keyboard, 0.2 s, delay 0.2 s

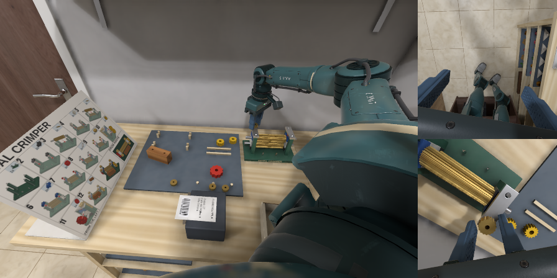R 189 460 621, 0 100 0, -72 0 -69, 33. L -466 288 -59, 0 100 0, 32 0 95, 110. Base. Head -42 41. Camera 586, 0 66 75, 100 0 0

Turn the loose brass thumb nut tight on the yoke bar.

R> q23
